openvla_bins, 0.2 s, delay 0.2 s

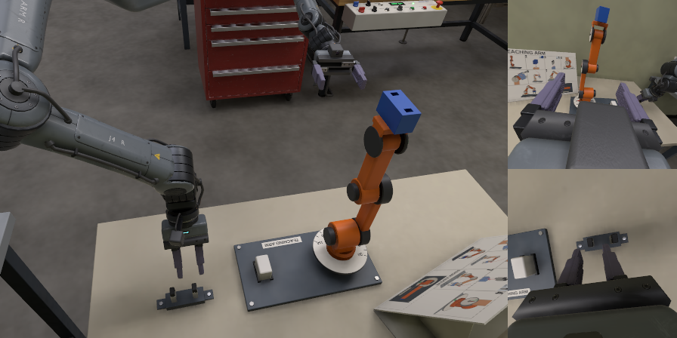R -145 228 806, 5 94 33, -97 13 -20, 36. L 220 -216 883, 8 72 -69, -100 3 -9, 94. Base. Camera 1558, 5 -69 -72

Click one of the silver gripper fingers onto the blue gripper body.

131 143 134 127 130 128 98 128 128 128 128 128 128 255 128 128 128
